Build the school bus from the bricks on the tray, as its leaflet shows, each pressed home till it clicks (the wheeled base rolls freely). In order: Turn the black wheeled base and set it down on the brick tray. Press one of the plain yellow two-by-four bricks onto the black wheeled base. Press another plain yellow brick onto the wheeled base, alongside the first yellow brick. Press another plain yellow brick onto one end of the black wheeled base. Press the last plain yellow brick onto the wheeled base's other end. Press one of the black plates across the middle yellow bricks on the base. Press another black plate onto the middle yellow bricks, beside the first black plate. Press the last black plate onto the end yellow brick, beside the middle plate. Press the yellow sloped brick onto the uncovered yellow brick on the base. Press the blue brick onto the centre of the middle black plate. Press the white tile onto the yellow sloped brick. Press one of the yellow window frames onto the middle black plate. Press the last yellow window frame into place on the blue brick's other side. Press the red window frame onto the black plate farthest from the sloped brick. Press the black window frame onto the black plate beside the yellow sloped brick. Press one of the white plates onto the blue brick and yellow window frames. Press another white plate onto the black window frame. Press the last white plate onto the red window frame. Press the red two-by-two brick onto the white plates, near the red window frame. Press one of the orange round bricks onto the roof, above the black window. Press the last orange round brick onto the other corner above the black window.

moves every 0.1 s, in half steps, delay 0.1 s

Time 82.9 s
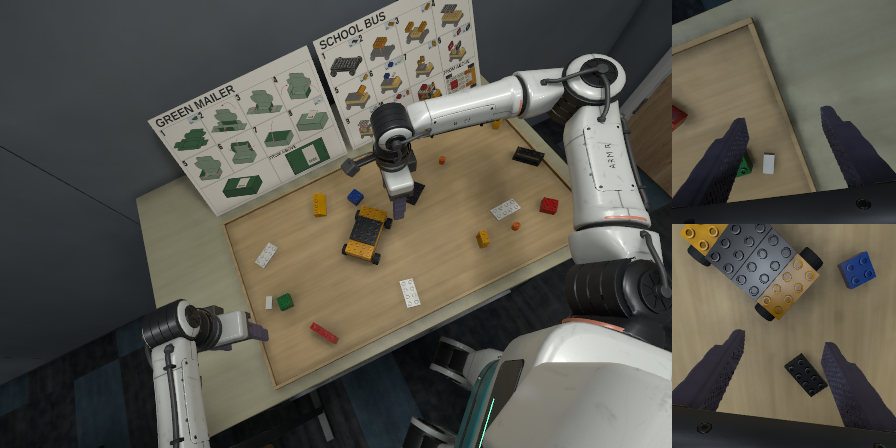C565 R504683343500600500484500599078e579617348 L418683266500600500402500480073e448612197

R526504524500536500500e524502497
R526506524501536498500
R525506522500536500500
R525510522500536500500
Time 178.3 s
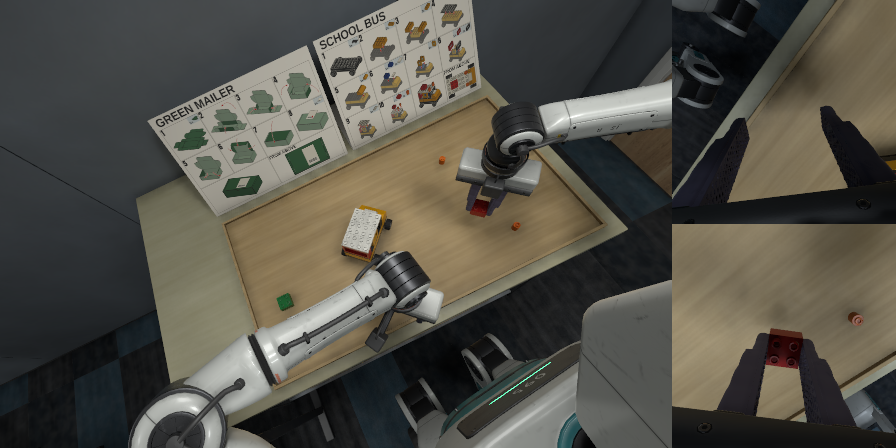C565 R547678330500600500592500462030e621604325 L502683277499600500407499537073e442594237

R402478486
R402478486
R401480483501498502500
R401482483
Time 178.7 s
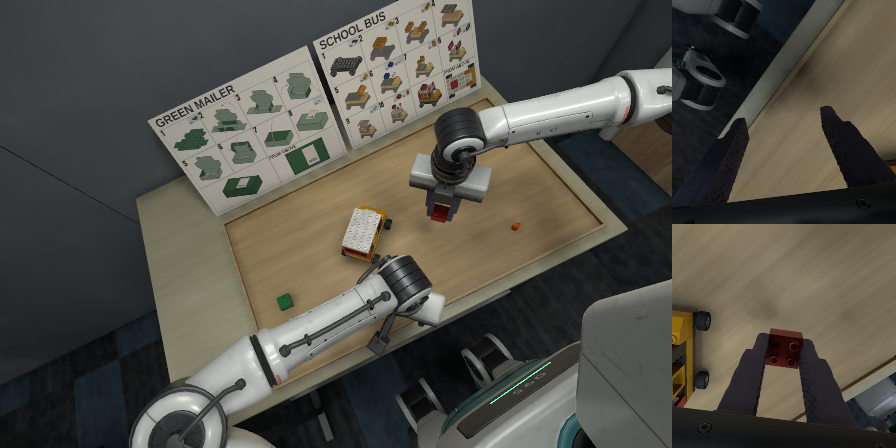C565 R525673327501600500592499462030e599601326 L502683277500600500407500537073e442594237

R400486485
R402490486
R405494484
R410496486
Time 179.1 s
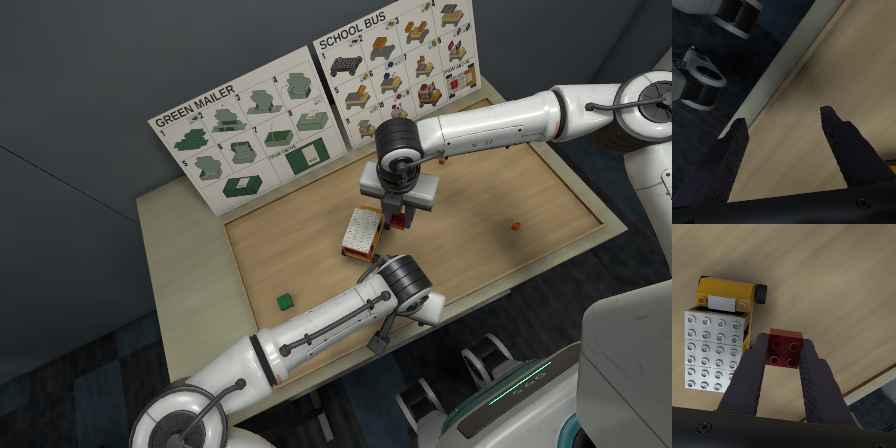C565 R502670323500600500593500463030e577600322 L502683277500600500407500537073e442594237

R426496489
R444498492
R463498497
R477498500500500500500
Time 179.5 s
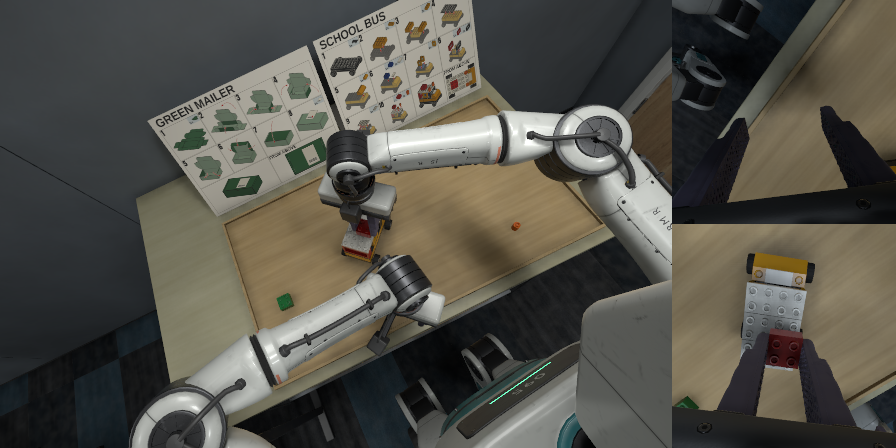C565 R486669320500600500593500463030e560603314 L502683277500600500407500537073e442594237

R490500499
hold
hold
hold
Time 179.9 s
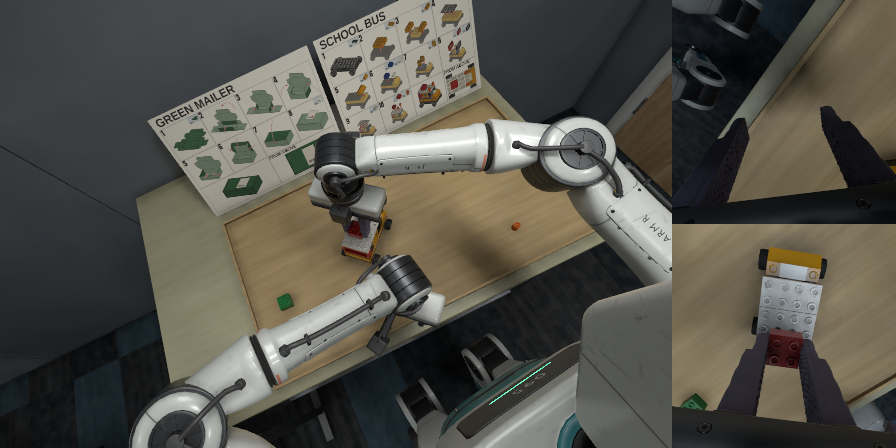C565 R482669320500600500593500463030e557604312 L502683277500600500407500537073e442594237

R500512500
R499524498
R501522498
R500514500
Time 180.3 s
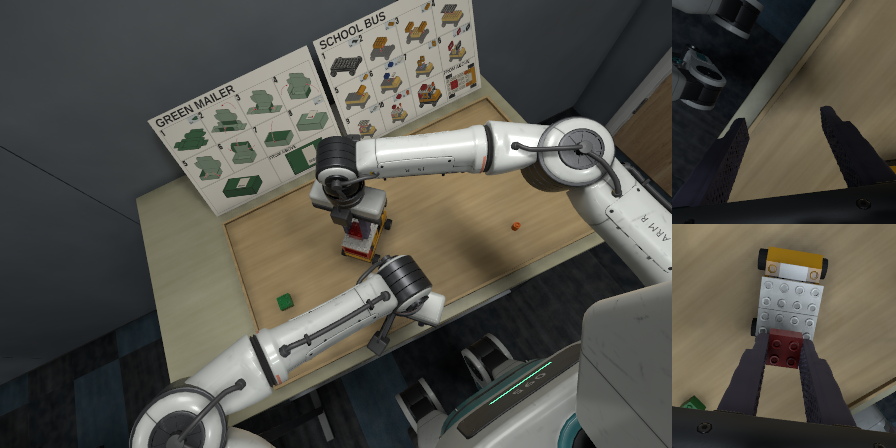C565 R482672319500600500593500463030e557605313 L502683277500600500407500537073e442594237

R500510500
R500510500
R500506500
hold
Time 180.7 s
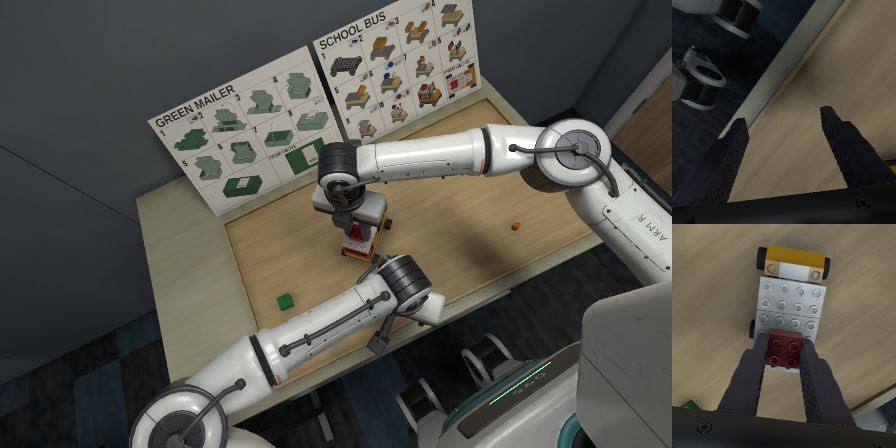C565 R482674319500600500593500463030e557606313 L502683277500600500407500537073e442594237

R500502500500502500500
hold
R500502500
R500504500
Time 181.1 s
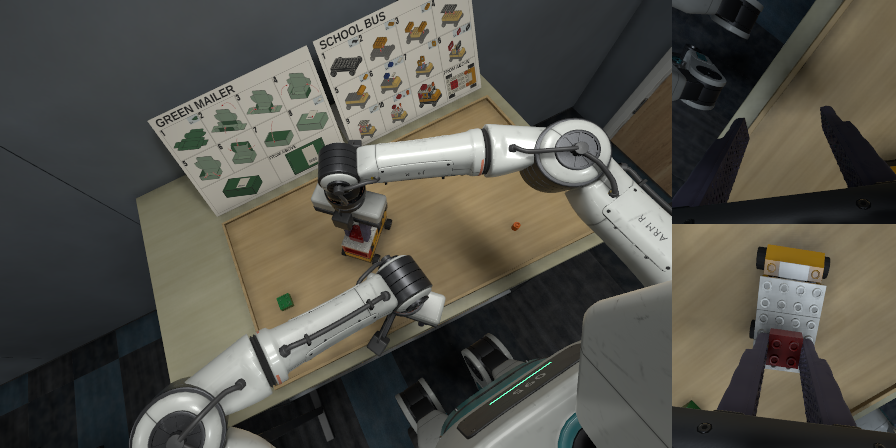C565 R482674319500600500593500462030e557606313 L502683277500600500407500537073e442594237

R500512500
R500522500
hold
hold
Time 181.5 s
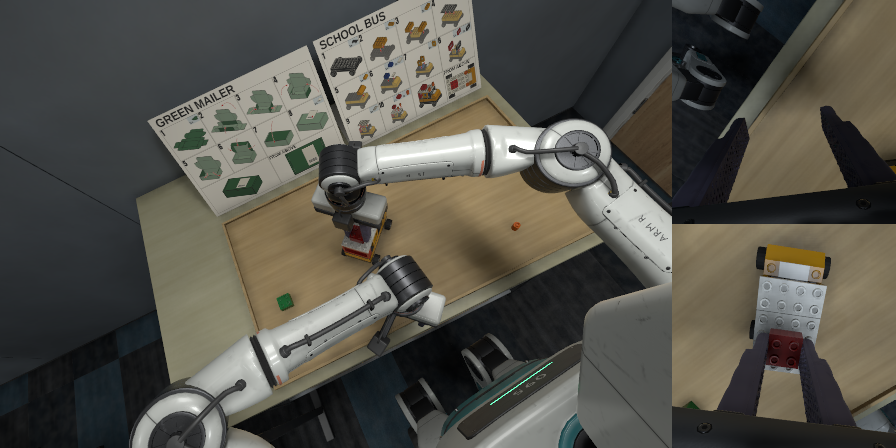C565 R482675319500600500593500462030e557606313 L502683276500600500407500537073e442594237

hold
hold
R500508500501500498510 L499500502
R500502500
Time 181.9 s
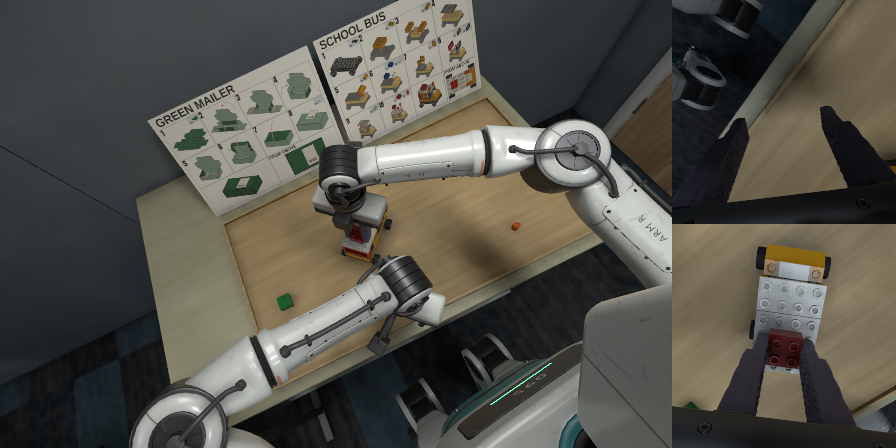C565 R482675319500600500593500462030e557606313 L502683276500600500407500537073e442594237

R501500502
R501500502500500500500
hold
R500496500
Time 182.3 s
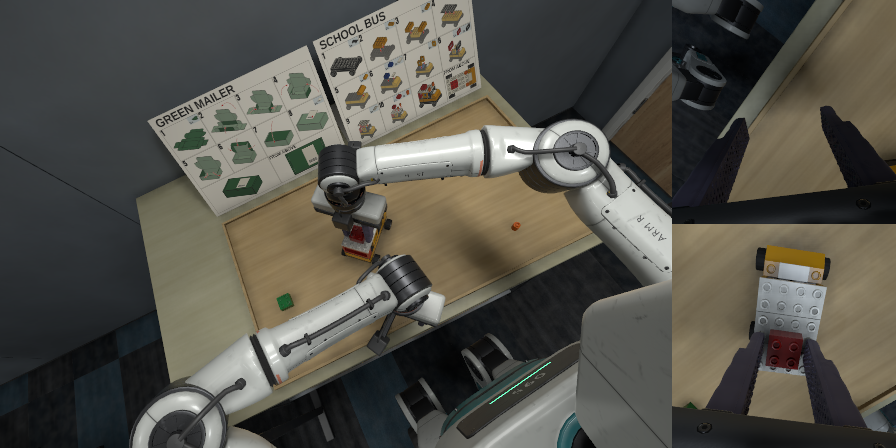C565 R482675319500600500593500462040e557606313 L502683277500600500407500537073e442594237

R500478500
R504460499500500500490
R533462501
R567474505
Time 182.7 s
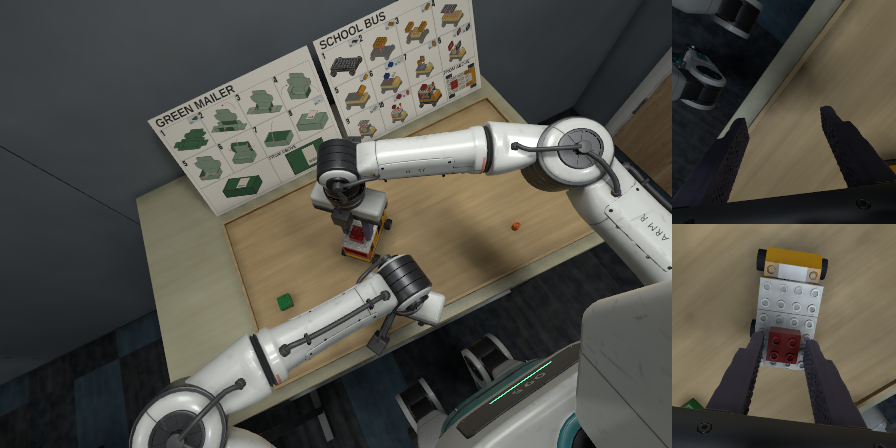C565 R483671319500600500593500462040e558604313 L502683277500600500407500537073e442594237

R591486508
R600496509e599478538
R604506508e601486532
R606514508e601496526
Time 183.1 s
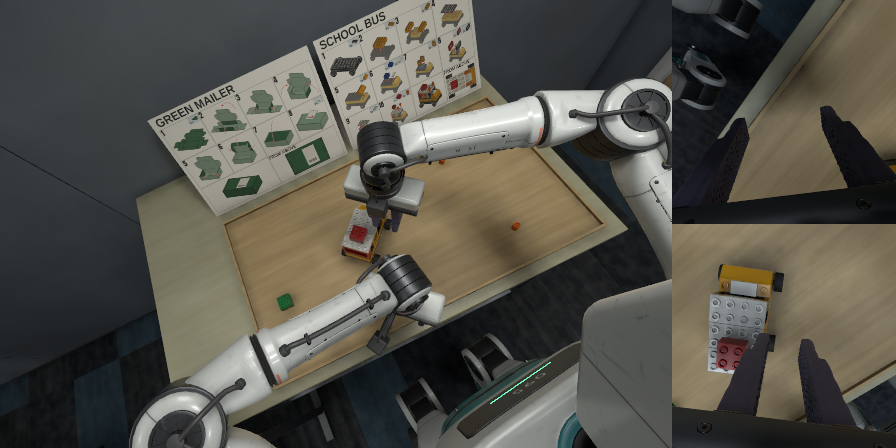C565 R501667321499600501593501462030e576599321 L502683277500600500407500537073e442594237

R602522509
R600530509
R600534507
R600534509
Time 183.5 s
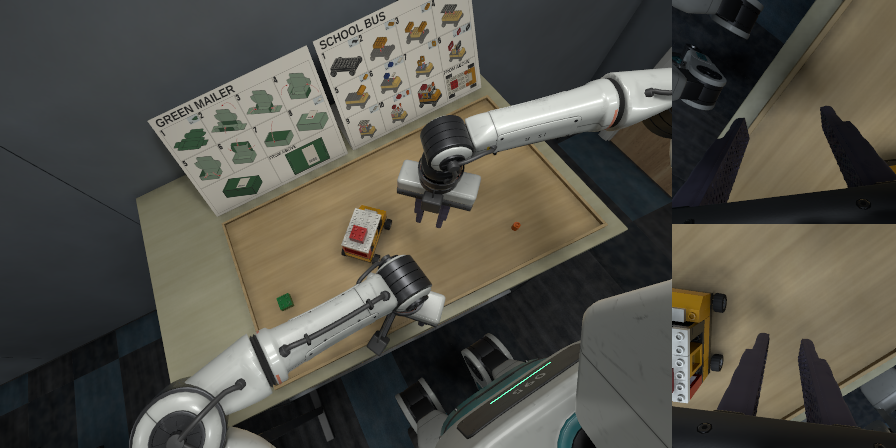C565 R524671323499600501593501462030e599599326 L502683277500600500407500537073e442594237

R600534509
R598534508498498499500
R598534508
R600534507e593524473
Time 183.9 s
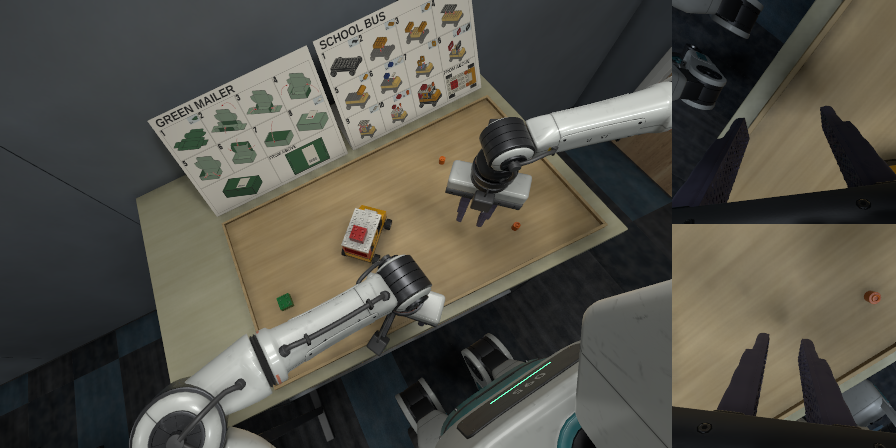C565 R546679324499600500593501463030e621605325 L502683277500600500407500537073e442594237

R598534506e589530468
R591530508501500498500e582532464
R571524506e562528468
R547516503
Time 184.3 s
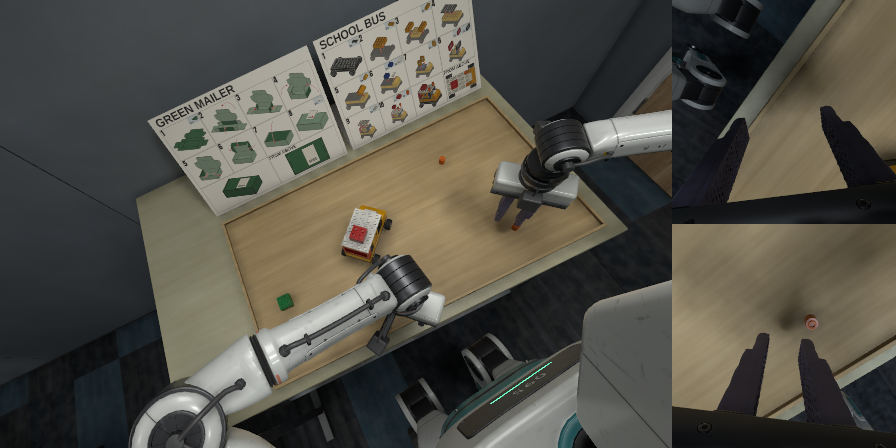C565 R567686326499600500593501463030e642612318 L502683277500600500407500537073e442594237

R523508500
hold
hold
hold
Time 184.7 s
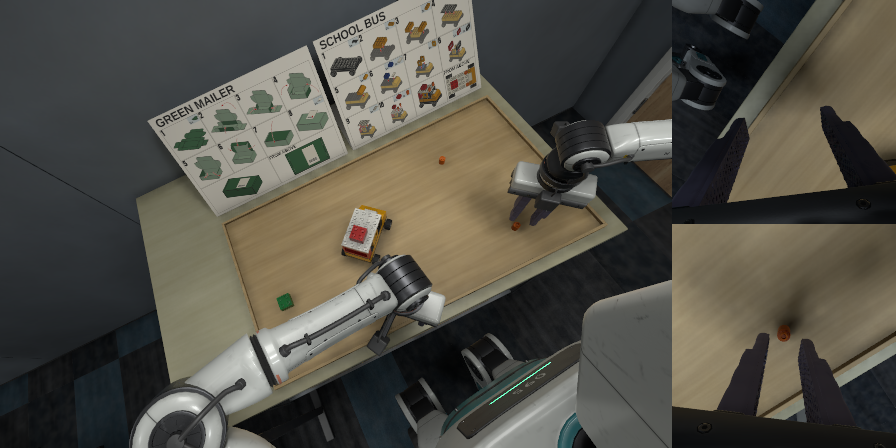C565 R574689326499600500593501463030e648615314 L502683277500600500407500537073e442594237

hold
R499516502
R499534502
R500546500
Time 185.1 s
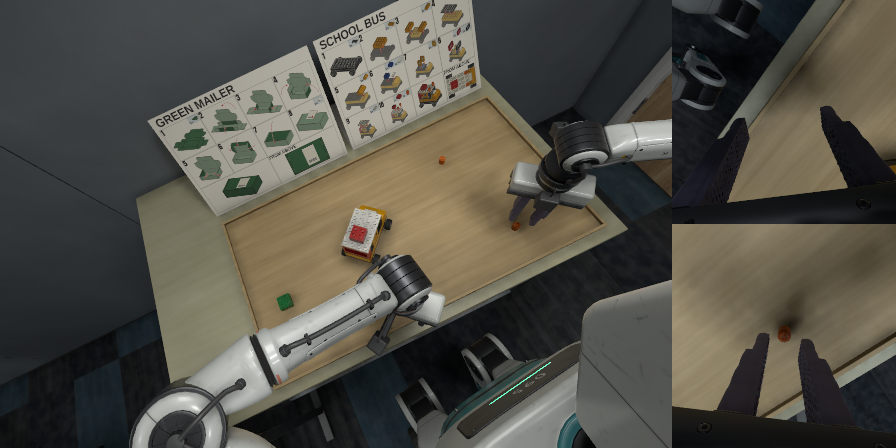C565 R574690326500600500593500463030e648615315 L502683277500600500407500537073e442594237

R500548500500500500491
R500536500
R500522500
hold
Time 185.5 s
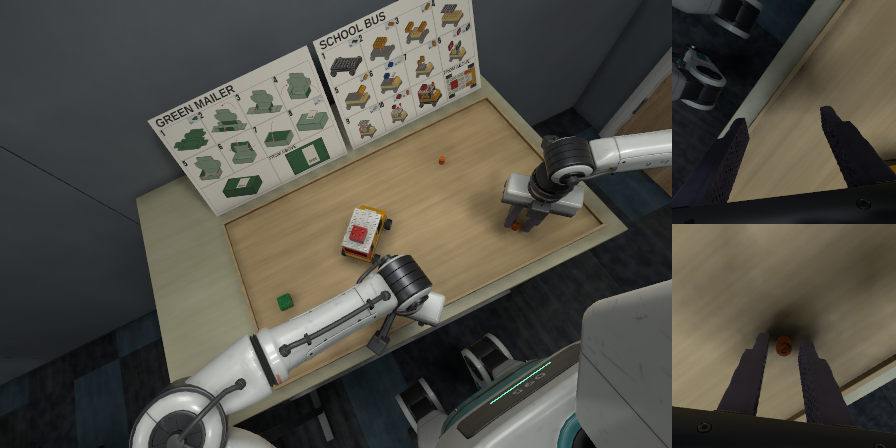C565 R574699327500600500593500463030e647618316 L502683277500600500407500537073e442594237

R500502500
R499500502500500500479
hold
hold
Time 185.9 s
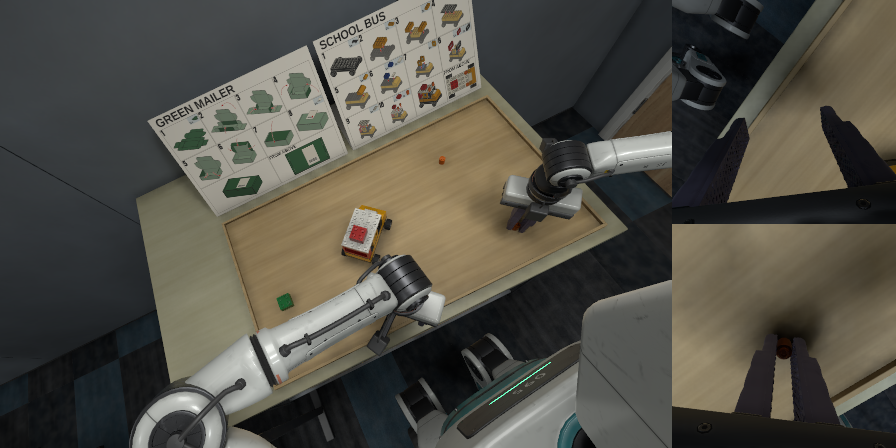C565 R574701327500600500593500463014e647619316 L502683277500600500407500537073e442594237

hold
R500496500
R500478500
R496458499
R479442500
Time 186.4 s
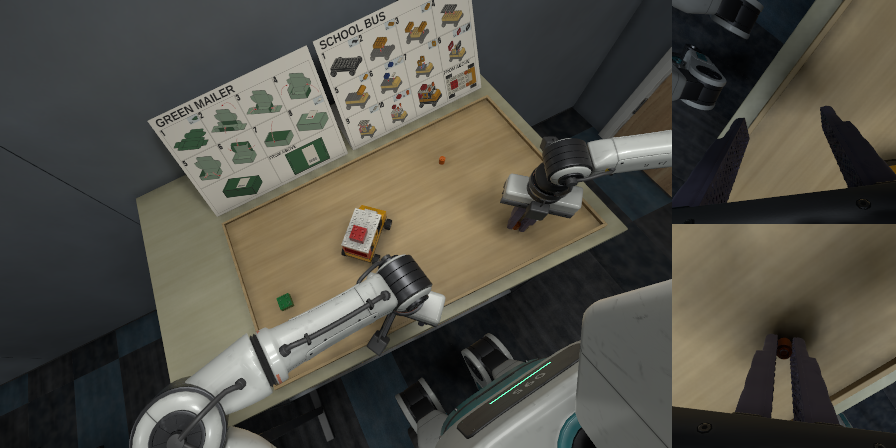C565 R574699327500600500593500463014e647618316 L502683277500600500407500537073e442594237

R458436502e463462518
R432442503e437454529
R412452503e415458535
R401460504e405464532
